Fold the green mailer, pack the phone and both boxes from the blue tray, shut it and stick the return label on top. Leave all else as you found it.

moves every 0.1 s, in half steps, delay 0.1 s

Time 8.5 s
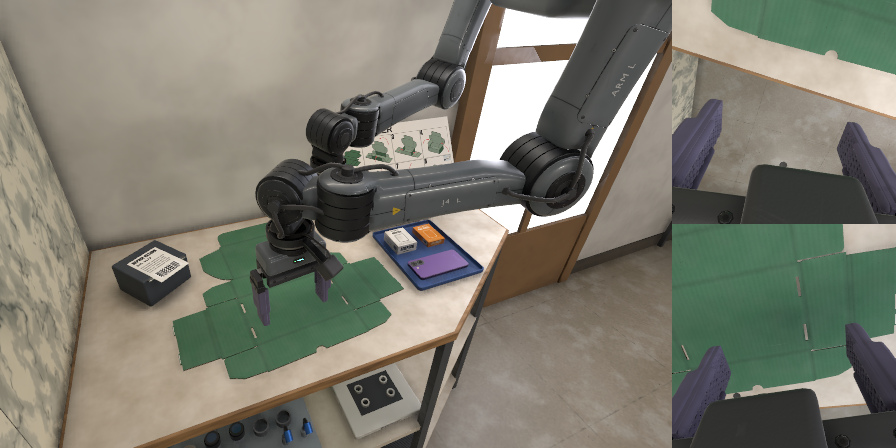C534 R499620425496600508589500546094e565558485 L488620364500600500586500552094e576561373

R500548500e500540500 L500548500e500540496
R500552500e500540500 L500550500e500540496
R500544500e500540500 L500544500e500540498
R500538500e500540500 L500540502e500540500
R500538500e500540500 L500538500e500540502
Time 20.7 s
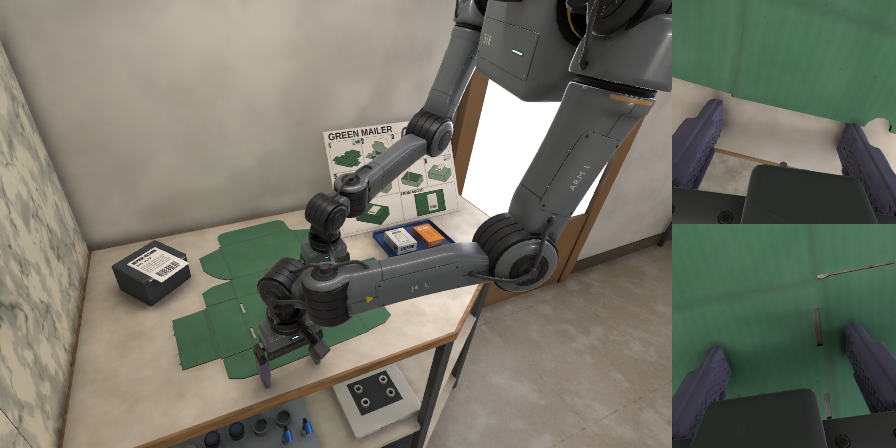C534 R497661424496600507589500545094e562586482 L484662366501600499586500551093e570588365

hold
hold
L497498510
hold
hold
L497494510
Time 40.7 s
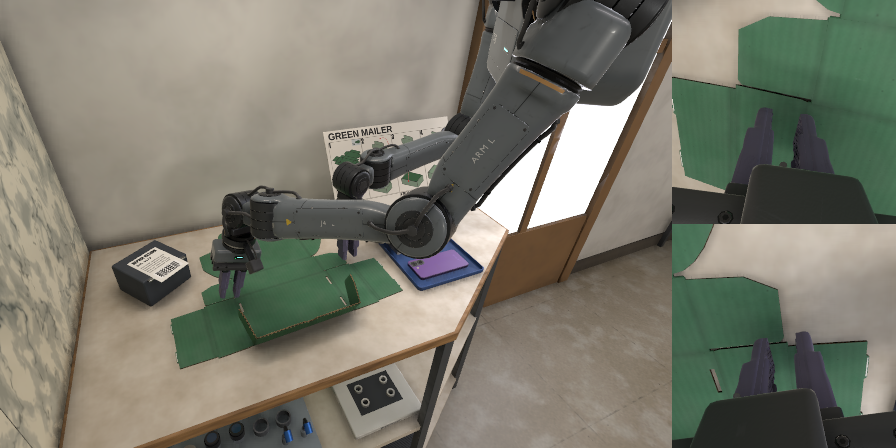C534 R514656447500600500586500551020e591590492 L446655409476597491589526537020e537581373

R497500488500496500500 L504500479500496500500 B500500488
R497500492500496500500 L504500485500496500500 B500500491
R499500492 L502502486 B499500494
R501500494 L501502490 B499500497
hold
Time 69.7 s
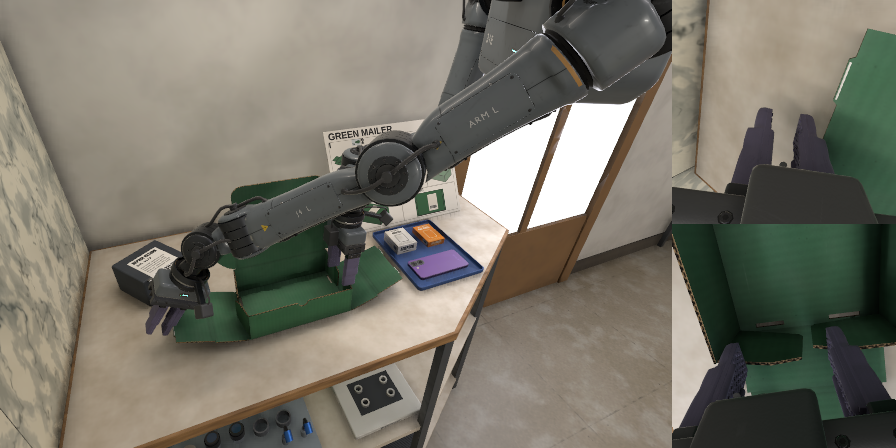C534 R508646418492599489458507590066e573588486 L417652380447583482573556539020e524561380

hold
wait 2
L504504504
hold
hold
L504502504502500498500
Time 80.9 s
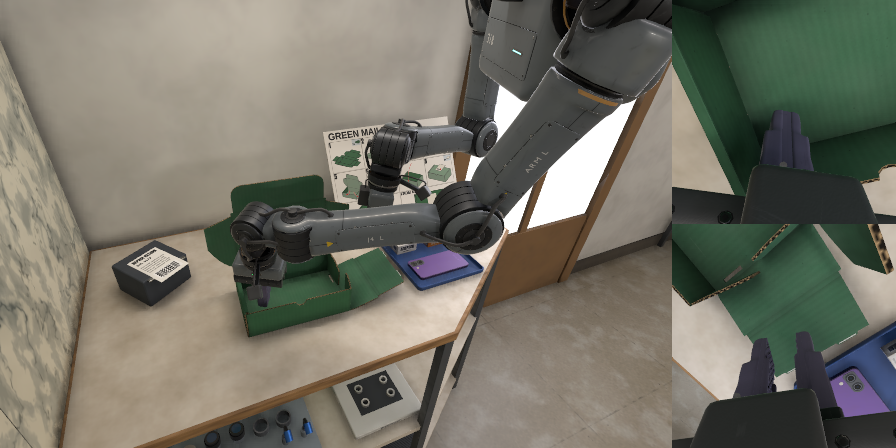C534 R528630431488599493516508598020e596590495 L467655400497599515598505483000e556584382

R543510522498534498500e518498552 L500544500502516502500
R543510522500534500500e514496553 L500528498
R541514522500534500500 L500520500
R538516520498536500500 L500516502
R532520519498536498500
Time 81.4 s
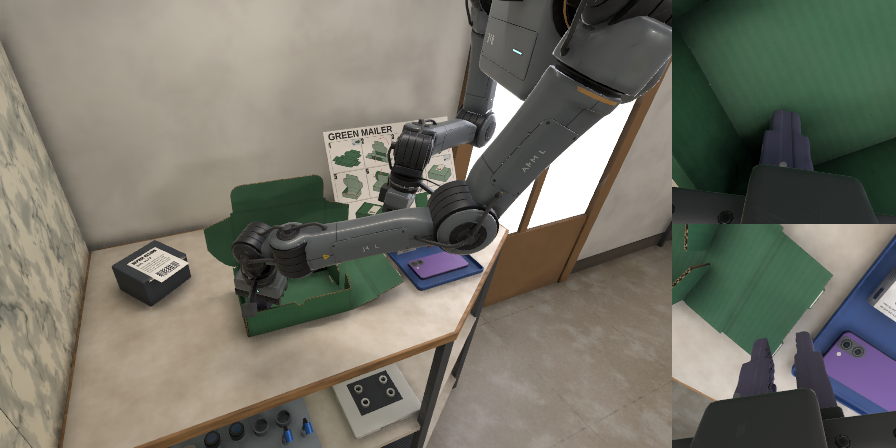C534 R539634436487599496548510587020e599588510 L467661400498599516597506476000e554583381

R526524517498534498500
R521532512500534500500
R515538508500534500500
R509542505498534498500
R507546505498536498500
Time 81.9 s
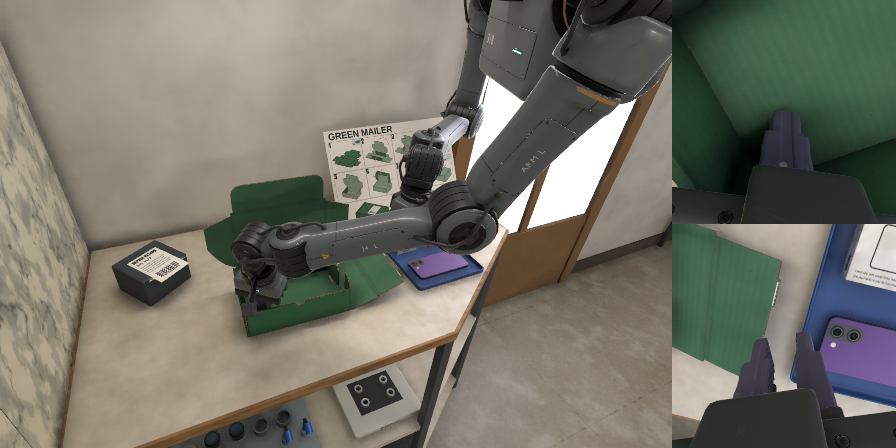C534 R544643439487599500574510567020e594587519 L467661400498599515597506476000e554583381

R504548504498536500500
R502548504498534500500
R502548504498534500500
R502544504498532500500
R500526504500520500500
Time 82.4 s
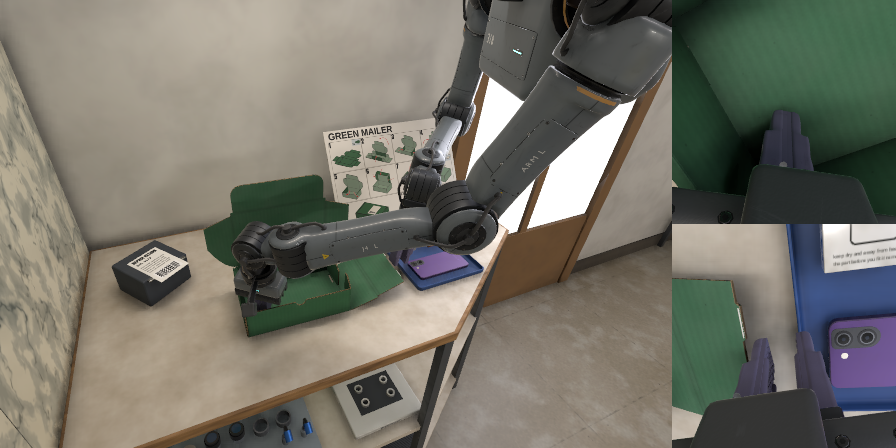C534 R545656440488599502592511538020e588587520 L467661400498599515597506476000e554583381

R500508502
R500500500
hold
R498500500
R490498499
R481496496
R481480496
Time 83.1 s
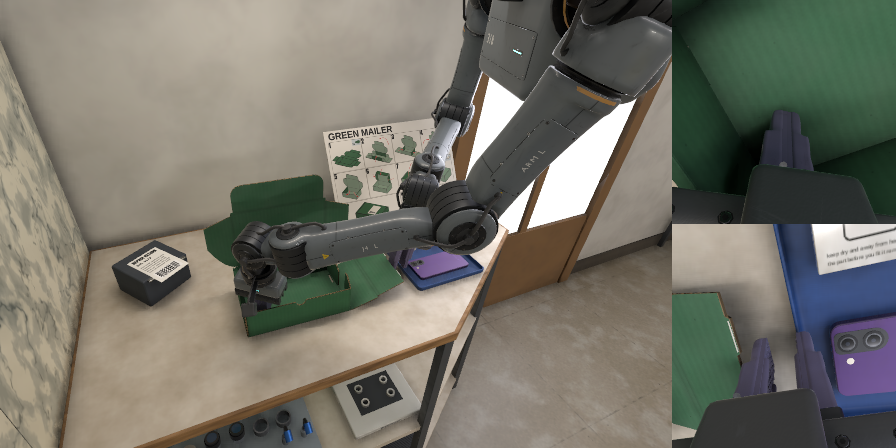C534 R544657440488599503593511536020e588587519 L467661400498599515597506476000e554583381

R483464496
R479452492
R471446489
R462444486500500498500
R456444483502500496500
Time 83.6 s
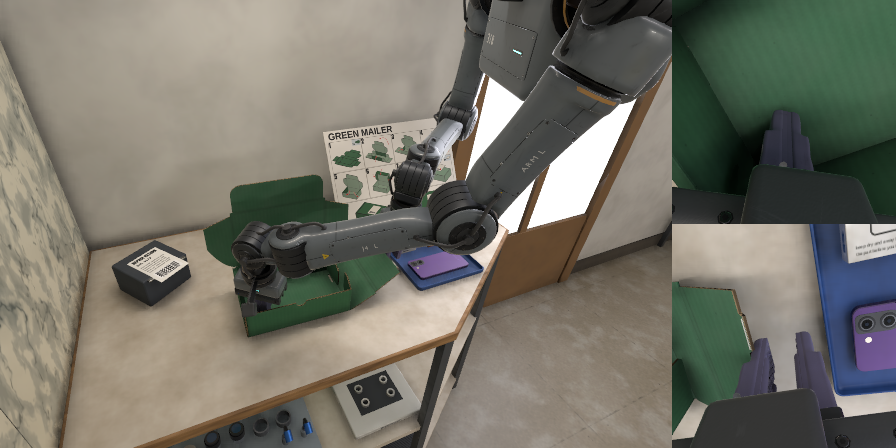C534 R537646438488599503593510536020e590589513 L467661400498599515597506476000e554583381

R448446479501500494500
R439452476503500494500e484508423
R435462477503500494500
R433472475503500494500
R441482478503500494500
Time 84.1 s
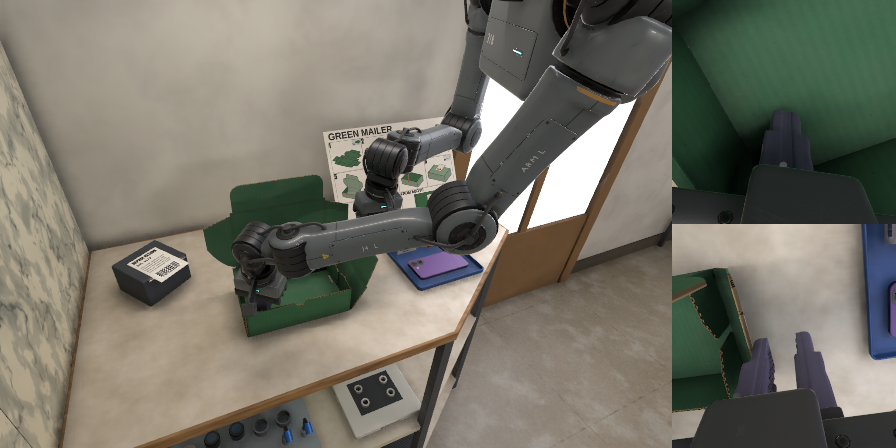C534 R522633431494600505593504535020e584590494 L467661400498599515597506476000e554583381

R450490481501500494512
R466496488
R479498492500500500527
R485502496
R485508496500500500538
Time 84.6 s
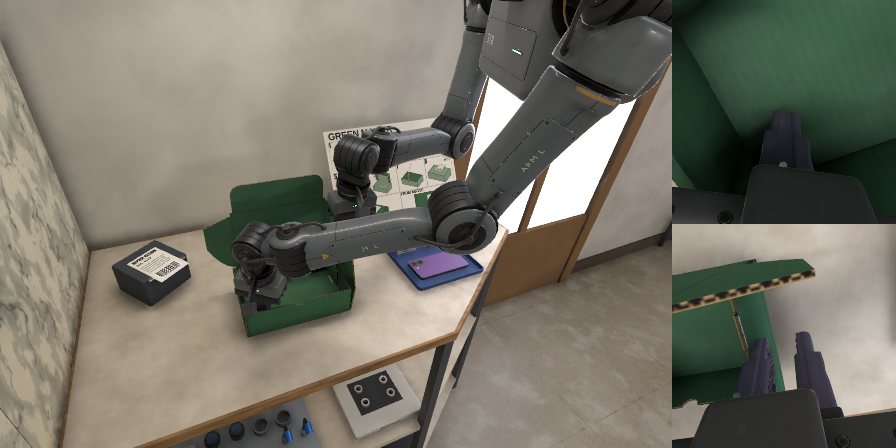C534 R512631427498600507594500535030e577589486 L467661400498599515597506476000e554583381

R485514496
R483516494
R479520492
R479528492
R481532494
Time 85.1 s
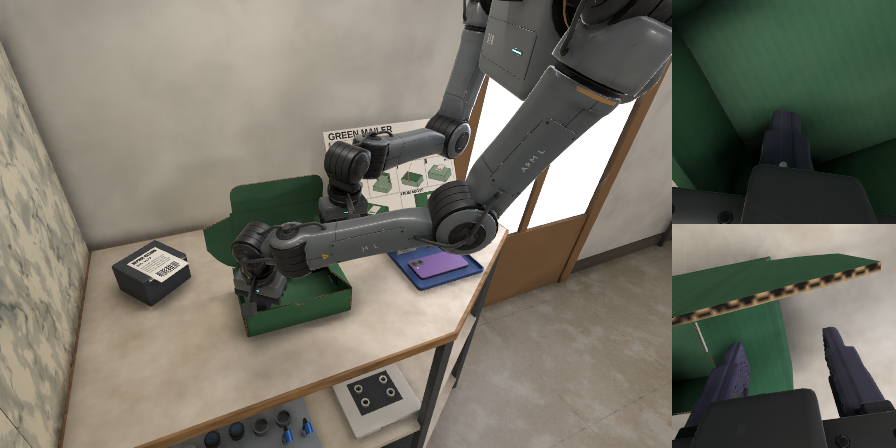C534 R506635426498600506594500535060e573588484 L467661400498599515597506476000e554583381

R485536496
R490538497
R494538499
R498534500
R500528500
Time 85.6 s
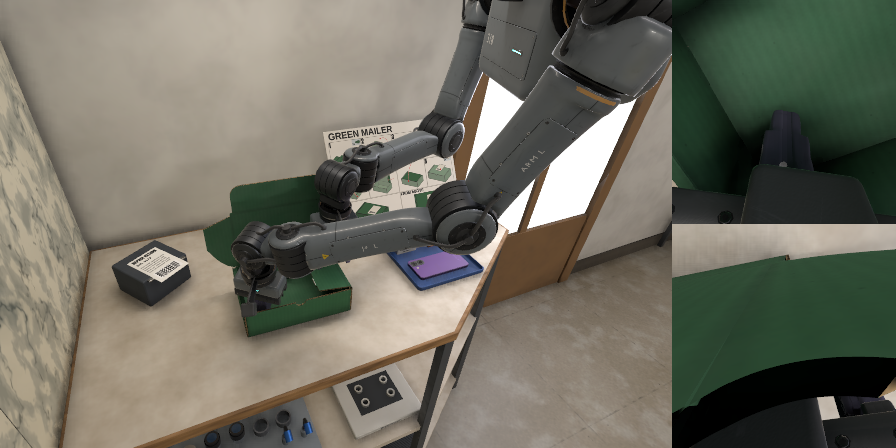C534 R503645424498600506594500535061e569587483 L467661400498599515597506476000e554583381

R500528500502500498500
R500528502502502496496
R502528502503502492500
R506530503505500489486
R509526505505500489500
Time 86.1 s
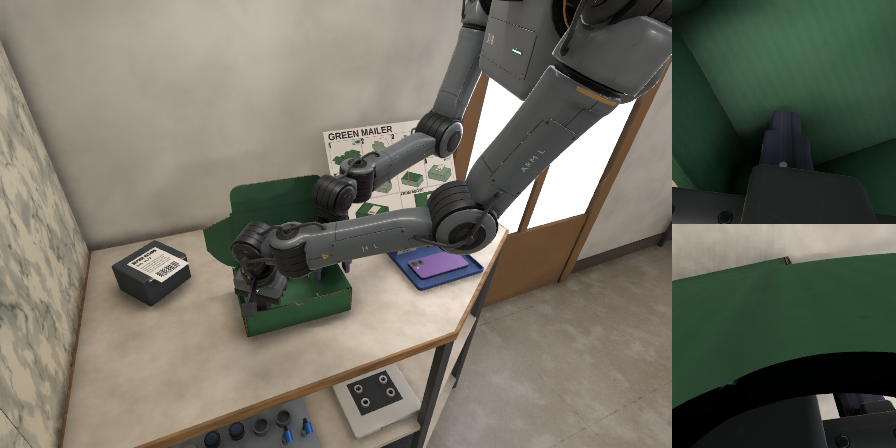C534 R503652424502600508594495535061e567586481 L467661400498599515597506476000e554583381

R513520507503500490478
R511514505503500492500
R511508505504500496492
R511502505
R513498507500500498493
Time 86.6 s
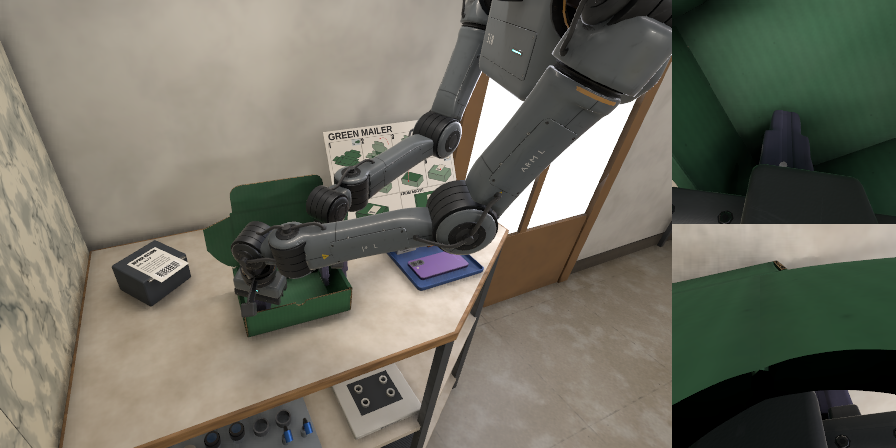C534 R505656425508599511593489534033e567585479 L467661400498599515597506476000e554583381

R515496506
R517496508502500496492
R515496508
R513498509
hold
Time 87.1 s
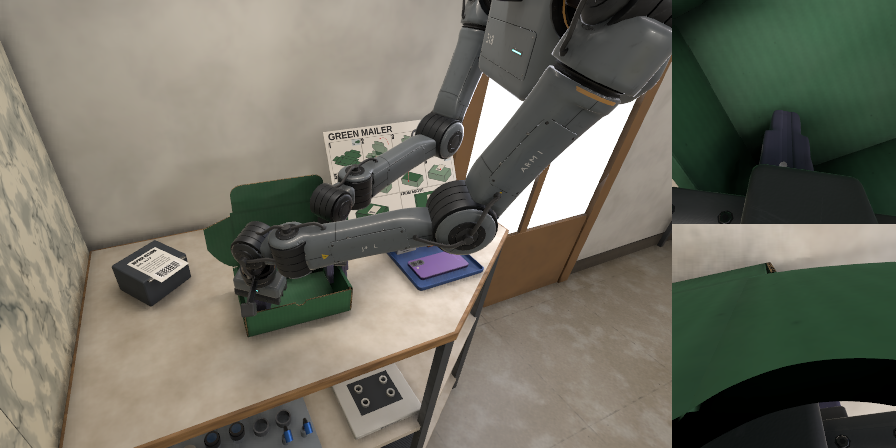C534 R506655425508599510593489534023e569586480 L467661400498599515597506476000e554583381

R511500507
hold
hold
R511500507502500498495
hold
R509500507502500498495
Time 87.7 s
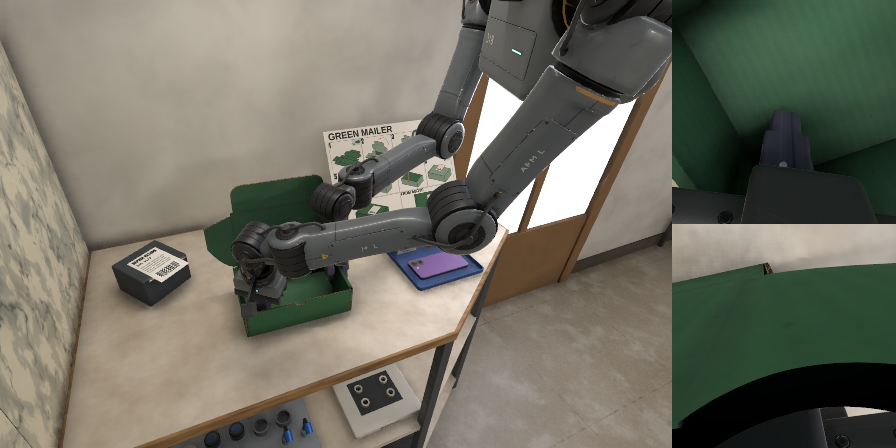C534 R507655425507599510594490534023e569586480 L467661400498599516597506476000e554583381

hold
R511500507504500496495
hold
R507500505502500498495
hold
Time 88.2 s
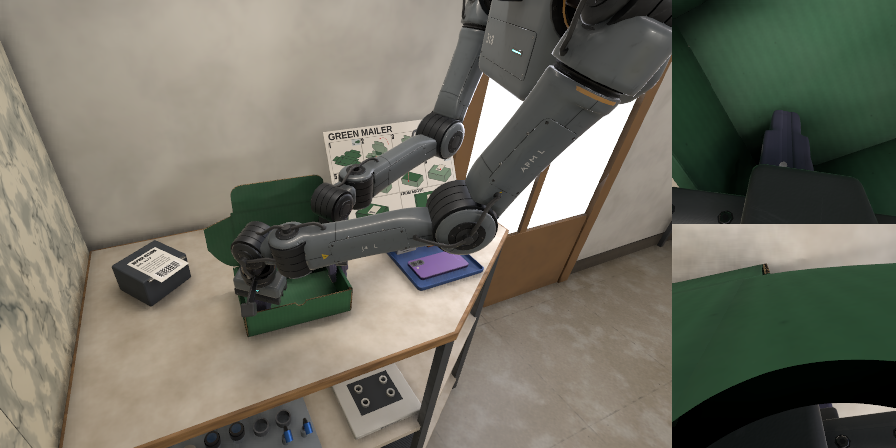C534 R507655425508599510593489534015e569586480 L467661400498599516597506476000e554583381

R507500505502500498495
R507500505502500496504
R507500505502500496500
R504500504500500498500
R500498504500500502500
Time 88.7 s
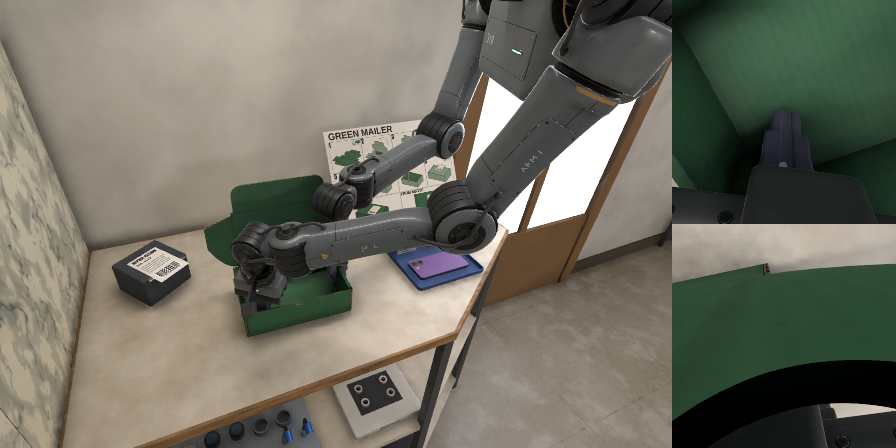C534 R507655425507599510593490534014e569586481 L467661400498599516597506476000e554583381

R500498504499500506500
R500498502497500506500
R502498502498500502504
R502498502500500500500
hold
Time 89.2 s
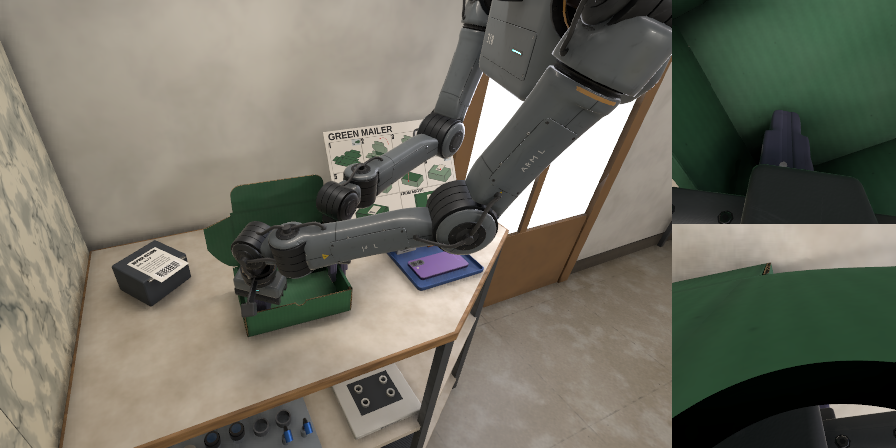C534 R506655425502600508594495535013e570587483 L467661400498599515597506476000e554583381

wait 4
R502504502
R502510502
R504516504
R504522504
R504526504502500496500
R504528504
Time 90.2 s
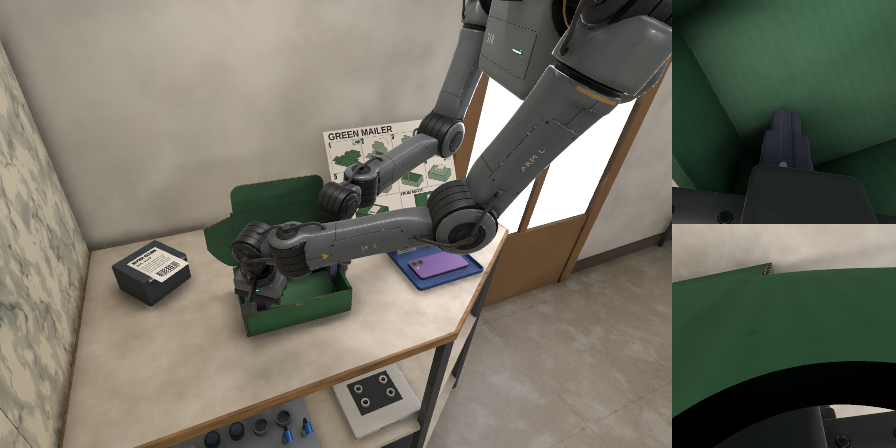C534 R506655425502600508594495535014e570587483 L467661400498599515597506476000e554583381

R504530504
R504532504502502496520
hold
hold
hold
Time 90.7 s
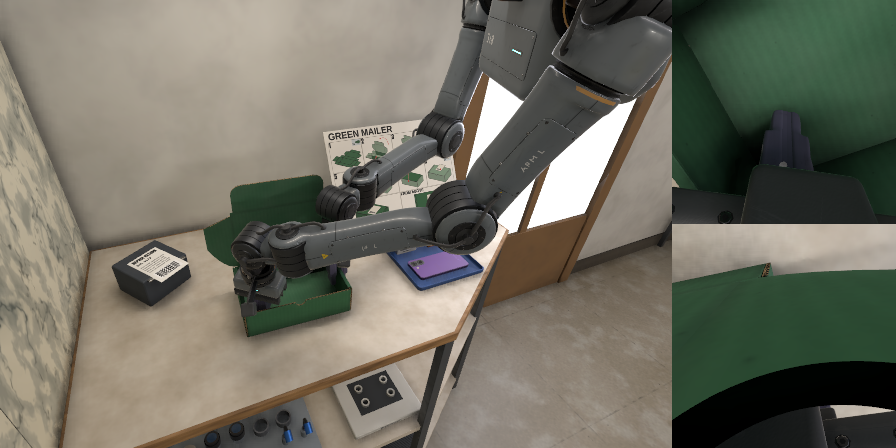C534 R506657425503600508594495534014e570587482 L467661400498599515597506476000e554583380

hold
R500506500502500498500
hold
R500488502
R500476502
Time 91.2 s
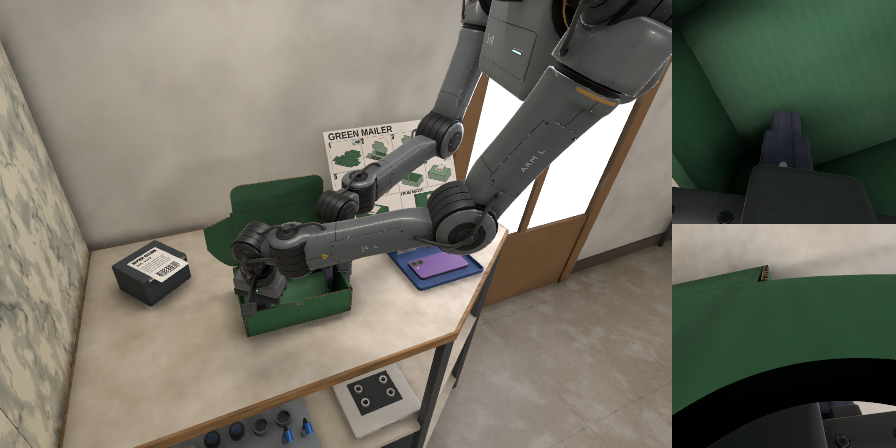C534 R507659425504600509594493534035e569587482 L467661400497599515597506476000e554583381

R500462502500500502500
R500450500498500504500
R502440502497500506500
R506440503497498506500
R517462508499498506500
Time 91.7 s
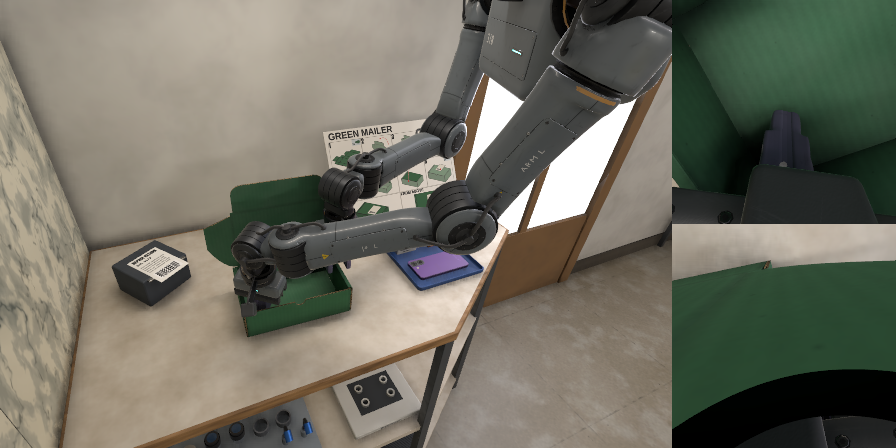C534 R507644426499600507594498535035e573588485 L467661400497599515597506476000e554583381

R525486509
R521504506
R506514503
R500518502
R500518500
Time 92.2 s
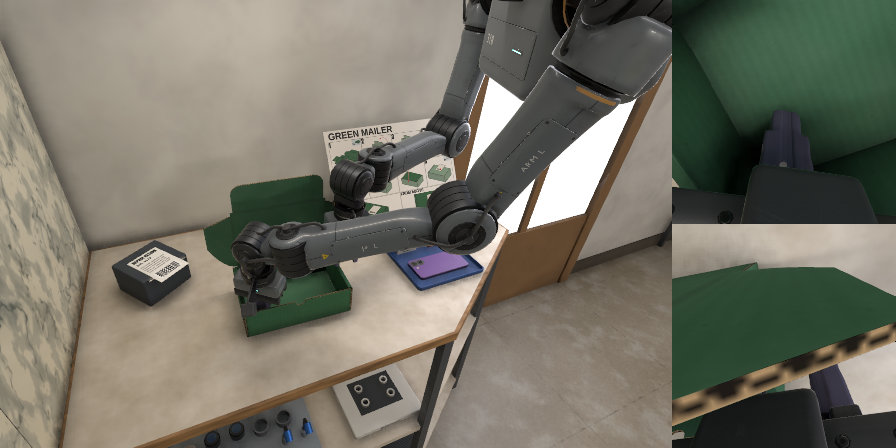C534 R510644427498600507594500535034e575589488 L467661400497599515597506476000e554583381

R502520502500500500500
R504522502
R504522502
hold
hold
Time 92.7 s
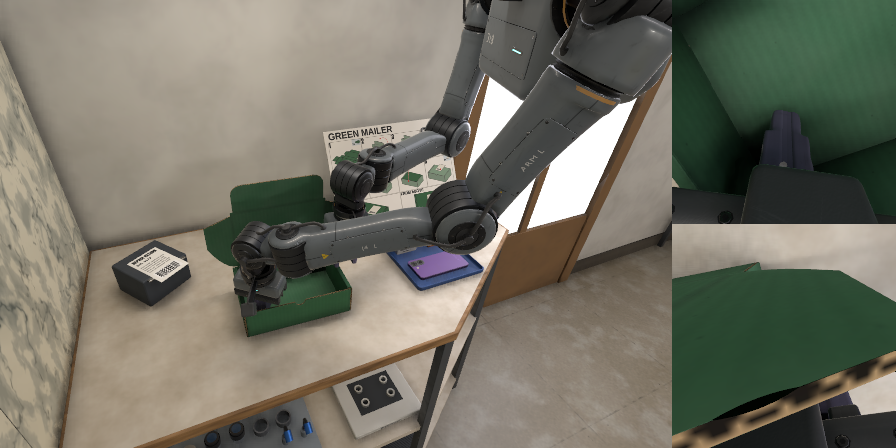C534 R510645427496600505594501535034e576589489 L467661400497599515597506476000e554583380

hold
R504514502 L504512502
R504508502 L506510501
R509506505502498498500 L512510501502498500500
R511506507502494498500 L520510498502494500500
R517506512502492498500 L530510497500490498500
R522508516502490498500 L538512496500488498500
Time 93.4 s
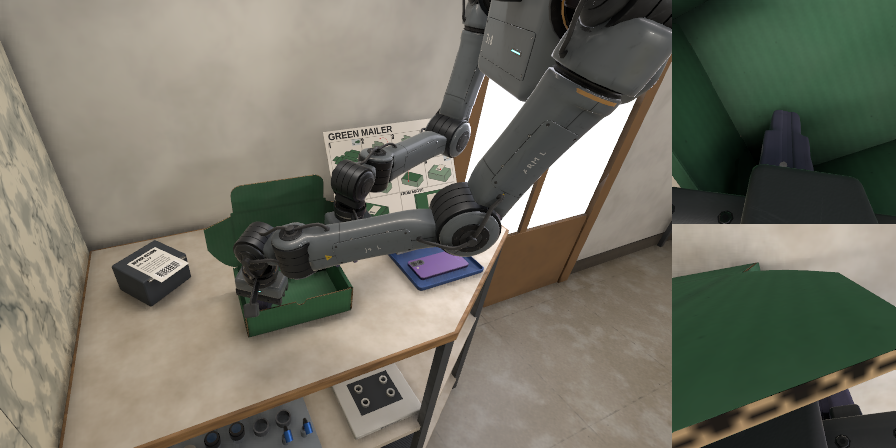C534 R511644428497600506592501538035e577589490 L468661400496599516598507479000e557584381

R522508516502488500500 L540512498500488498500
R522508514502488498500 L540512498502488496500
R519508512502490498500 L536512498502490496500
R515508510502492498500 L530512499500492496500
R511508507 L522512500
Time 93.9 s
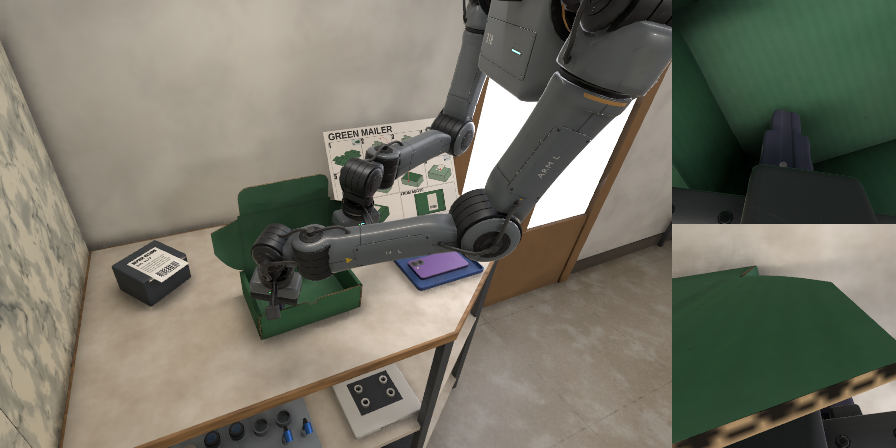C534 R515644431496600505588501547035e581590493 L475661399494599515599507489000e566587381

hold
hold
R506506501
L512510501
R506498501e499490494 L512502501e502492502
R506482501e499476494 L512486501e502476502
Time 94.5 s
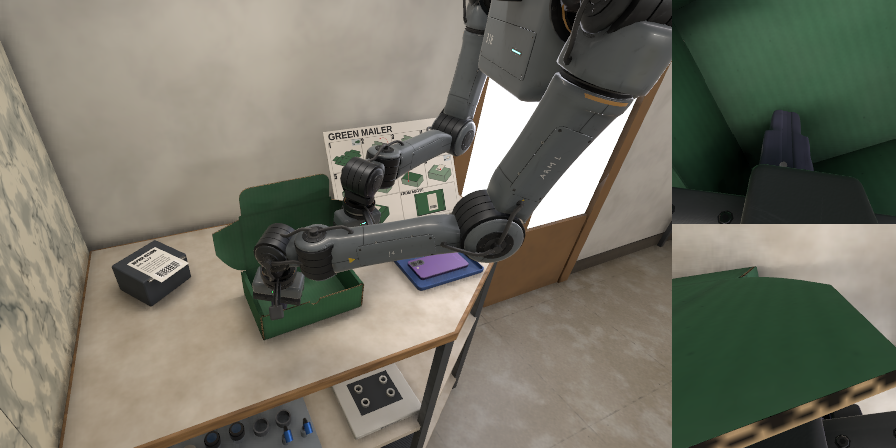C534 R516644431496600506588501548035e581589493 L476661399495599515599507489000e566586381

R504462500e500462496 L506466501e502464500
R498450498e500458498 L498450500e502460502
R498450498e500458498 L498450498e504460502
R500458500e500460498 L502458500e502460500
R500464500e500460500 L502464500e500460498
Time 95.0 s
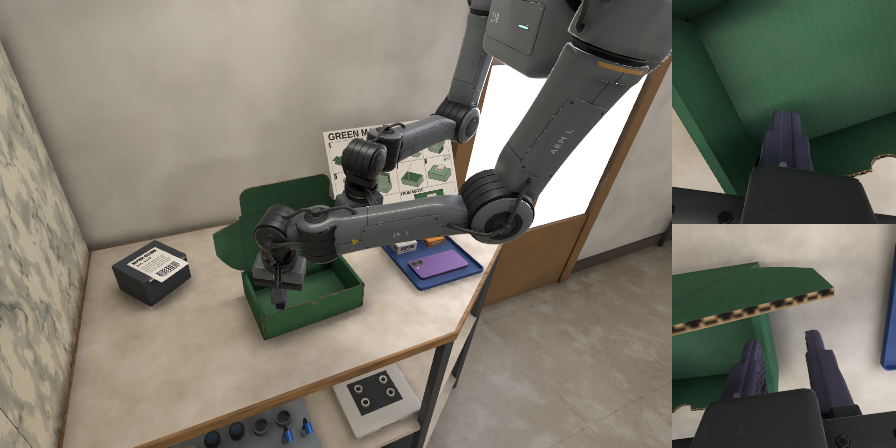C534 R516632431497600506588500548035e581578492 L477649399496599515599506489000e567576382

R500462500e500460500 L500462500e500460500
R500468500e498460502 L498466500e500460500
R500482500e498466502 L500480500e498466496
L500496500
R500500500
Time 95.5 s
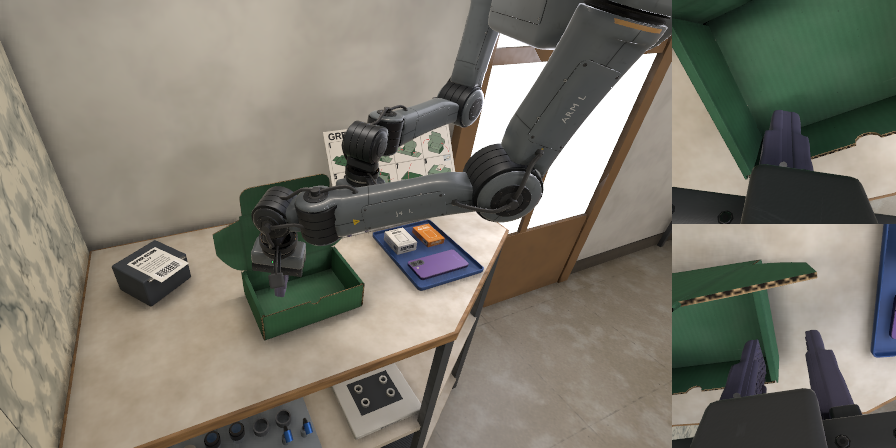C534 R516625431497600506588500548035e581569493 L477643399496599515599506489000e566567381

hold
hold
hold
R520524502497502506486 L504492504505514506500
R539546510491504511500 L509484507509528509540
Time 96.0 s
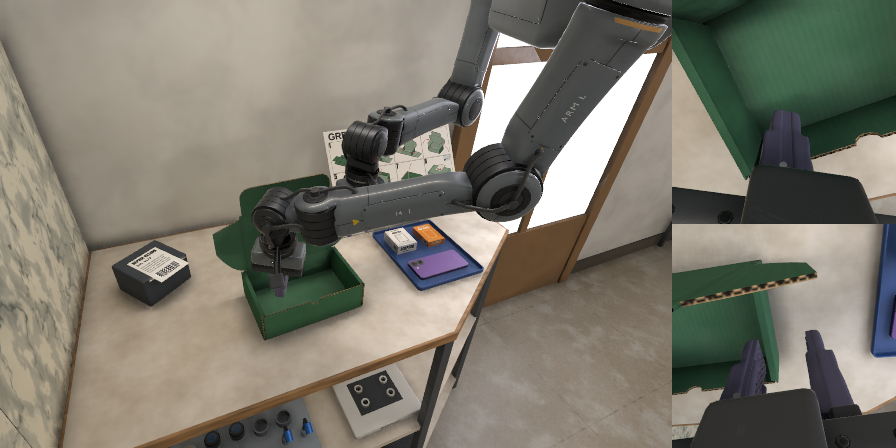C534 R517627431495600505588502547035e582570495 L477642399495598517599508485000e567567381

R551534543489504513500 L517482510511532509540
R548504573489504513500 L520482516511532509540
R540490590487504513500 L544488532509528509540
R524490592488504515500 L571494547507522507540
R489490586488504515500e548474573 L586498555507518507540
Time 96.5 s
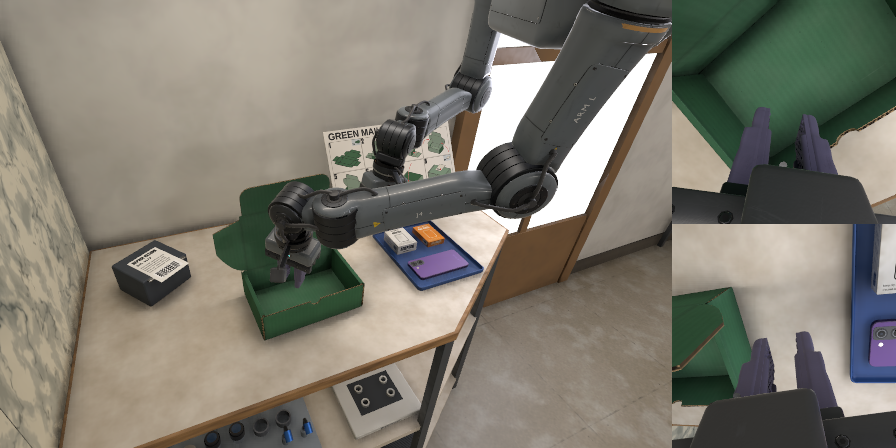C534 R529630450481598495589519542021e598566521 L488638406492596527590518460038e578569387

R448488578488504515500e542484532 L584498555507516509540
R425488568490504515500 L582498554507516509533e583500501
R420490561489506513500 L586500553509516507500e578496494
R414490560489506513500 L586500553509516507500e577492490
R414488560489504513500 L586498555507516509500e578490482
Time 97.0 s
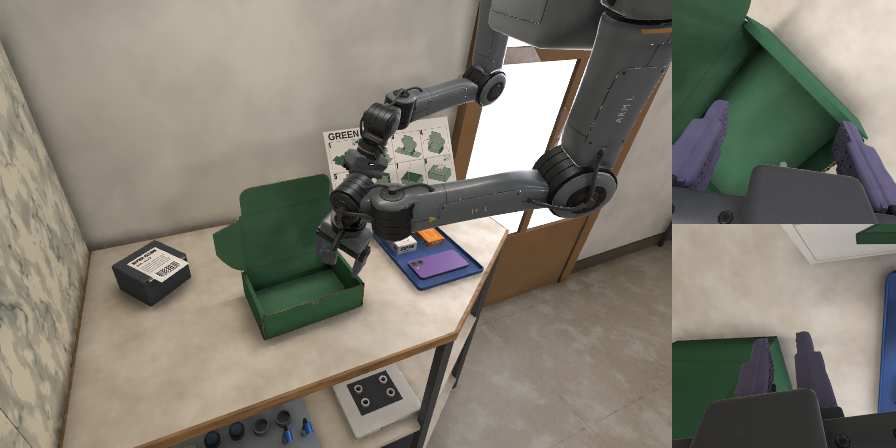C534 R510627469468593485587536535021e604565522 L511637421489593535581529449085e601568386

R423488554491502513500 L587498557507516509500
R438492543493502511500 L586500555507516507500
R464496524 L590504551500518504500
R489498507498502502500 L591508545494522503500e538490444
R500500500 L590514537488524499500e516494440
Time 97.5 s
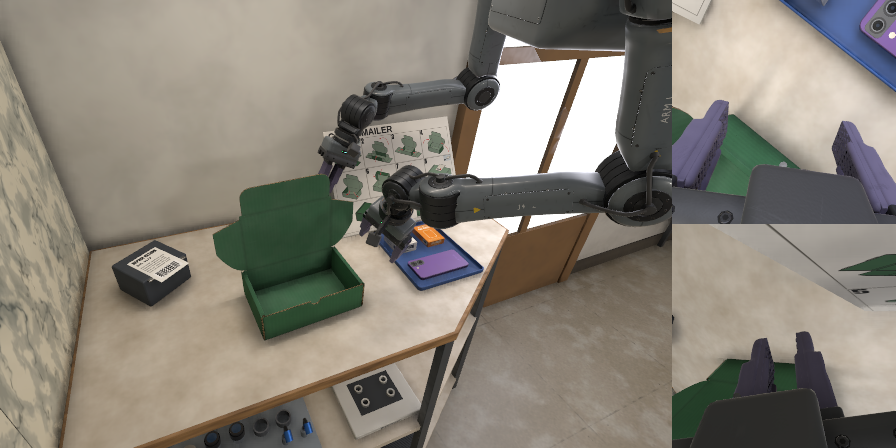C534 R496625479460590480584544531021e600566520 L536638436490592538569534436085e618565374

L588520529481524496500e489502439
L579522522477526494500e468508443
L579522520475526495500e453510457
L579522520475524495500
L578522518475524493500
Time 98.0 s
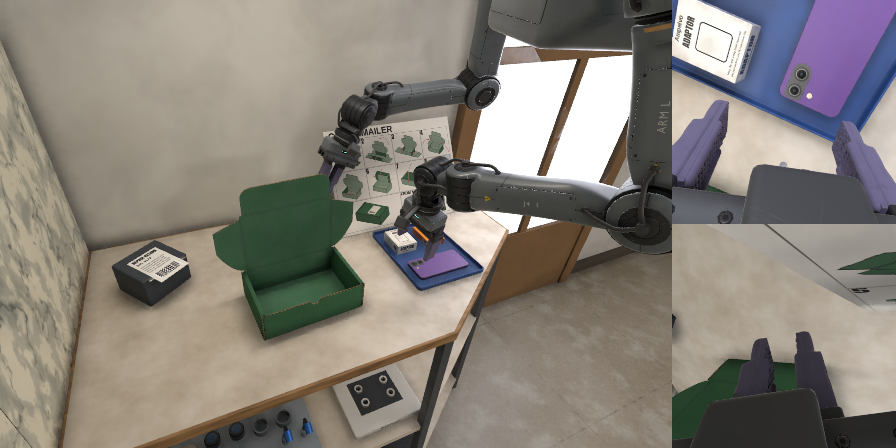C534 R496625479460590481584544531021e600566520 L559644443501598519552515416085e608567360

L574520516477524494500
L564516515479522496500
L539510508488512497500
hold
L500500500500500498500
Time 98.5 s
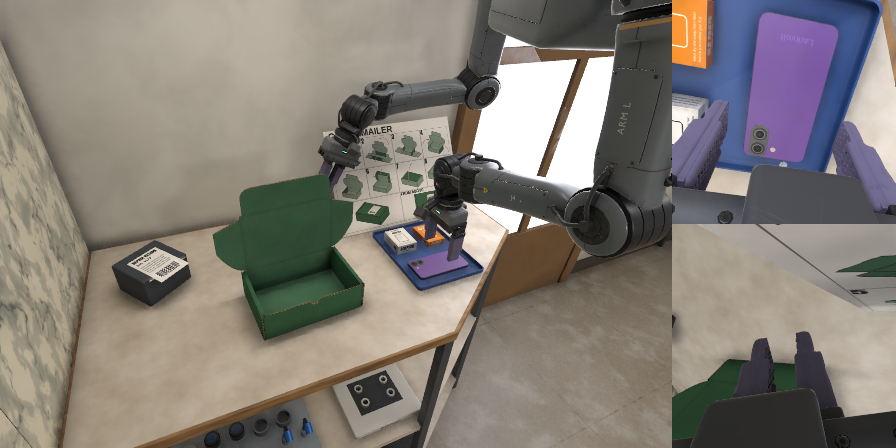C534 R496625479460590481584544531021e600566520 L572647445506600503539501408085e599569361

hold
L500500502
hold
hold
L498498500
L498498498
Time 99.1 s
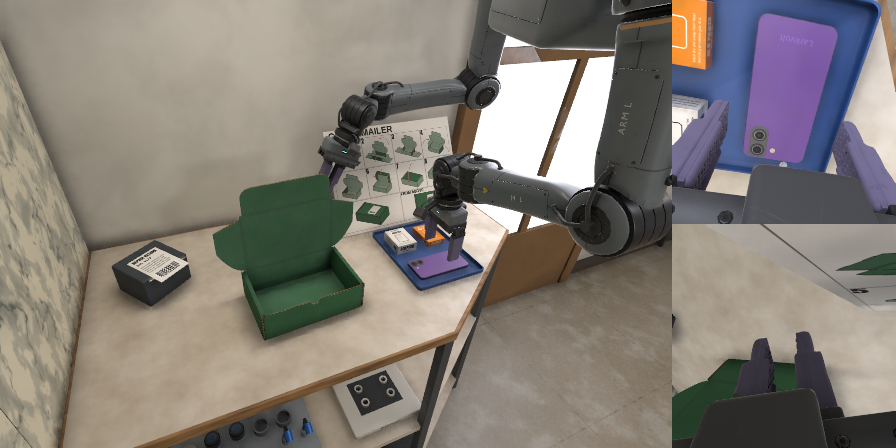C534 R496625479460590481584544531021e600566520 L572647445507600503539500408085e600569362

hold
hold
hold
R500500498
R501500492 L502500496 B501498498
R502500482500498500500 L505500487500498500500 B502495495
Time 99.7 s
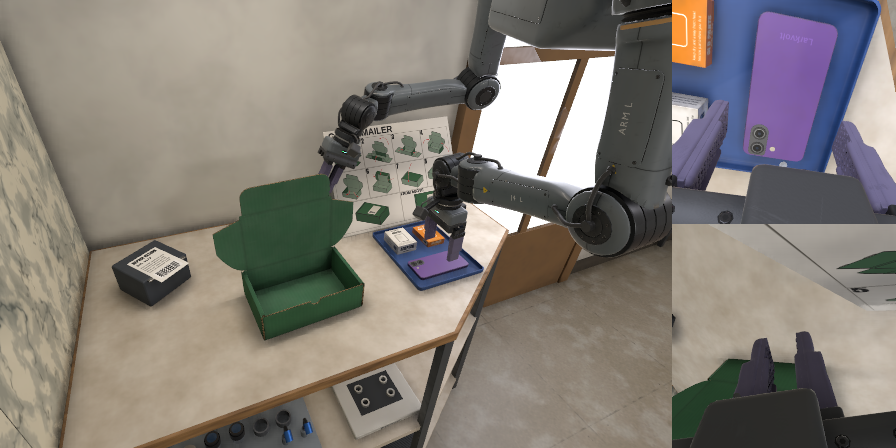C534 R496625478460590481584544531021e600566520 L572647445507600503539500408085e599569361

R501500474500496500500 L506500483500496500500 B504493491
R502500466500494500500 L508500477500496500500 B505491488
R502498460500494500500 L507500473500494500500 B506489487
R502498460500494500500 L509500475500494500500 B506488487
R502500464 L510500477500496500500 B505489487
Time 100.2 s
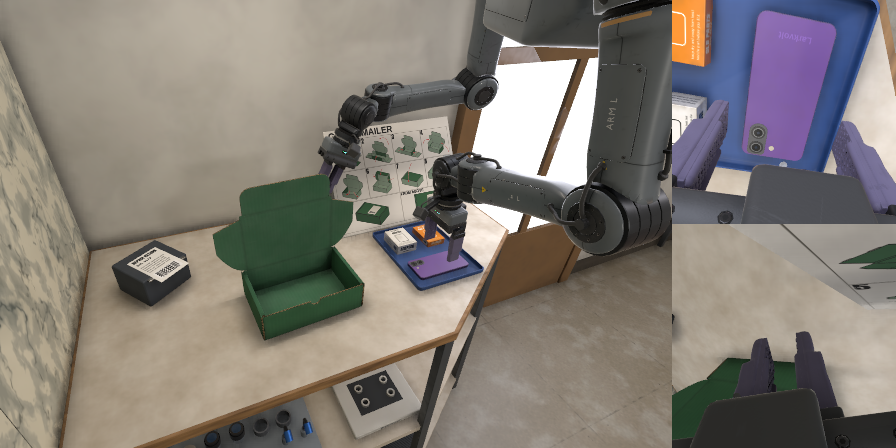C534 R496625478461590480584544532021e599567523 L572647445507600503539500408085e596567361

R503500470500496500500 L508500479500496500500 B504492489
R504500477e492500505 L506500483 B503495493
R501500488 L501500492 B502497497
R500500496
hold
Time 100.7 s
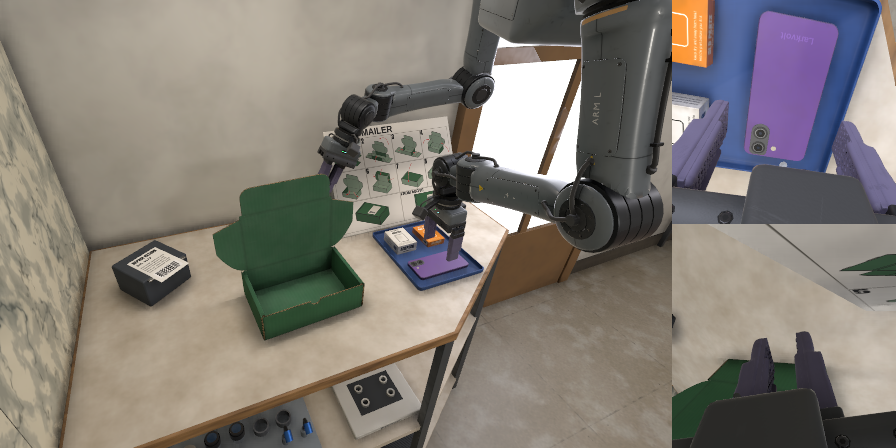C534 R496625479460590481584544531021e598567526 L572647446506600503539501408085e594566361

hold
hold
hold
R500500500 L506524501
L510546503
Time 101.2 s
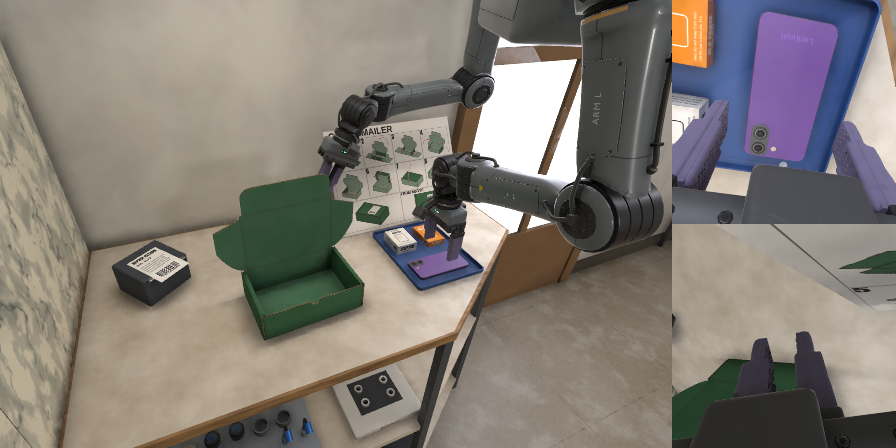C534 R496625478460590481584544531021e598567526 L572649445507600503539500408085e594566361

L506550503
L502544502
L500534498
L500524498500500500495
L500514500
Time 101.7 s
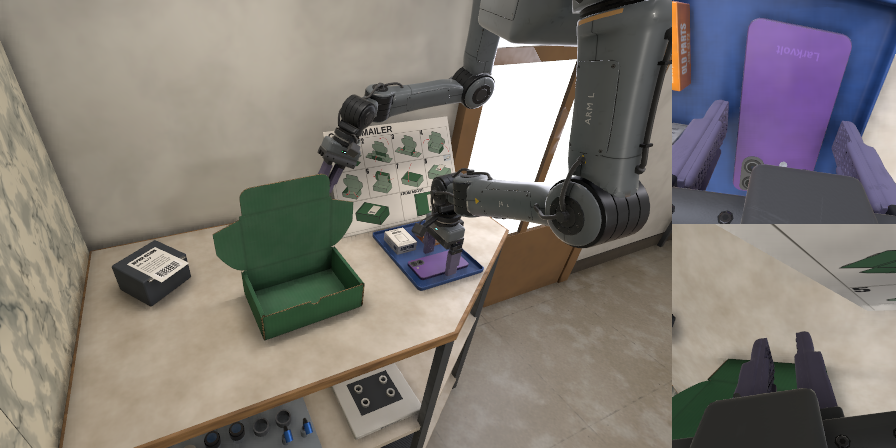C534 R496625478460590481584544531021e598567526 L573660445507600503539500408085e593568365

L500508502500500500495
hold
hold
L500500498500500500495
L500500498
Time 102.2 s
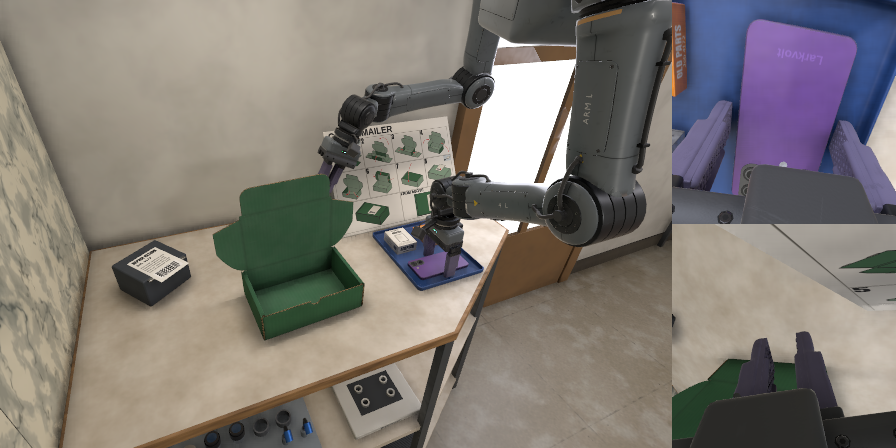C534 R496625479460590481584544531021e598567526 L573661446507600503539500408080e593568365

L500500500500500500495
hold
hold
L500500500500500500495
hold
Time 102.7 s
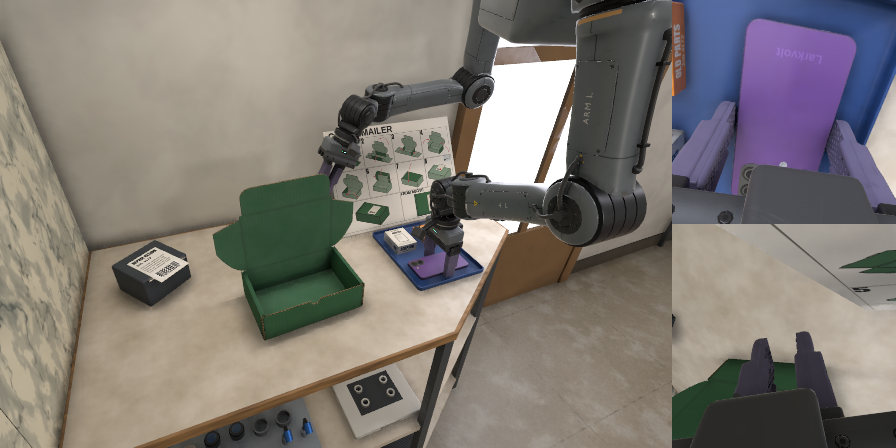C534 R496625478460590481584544531021e598567526 L573661446507600503539500408071e592568365

L500500500500500500495
hold
L500500500500500500495
L500494500
L500472500500500500504
L498446500
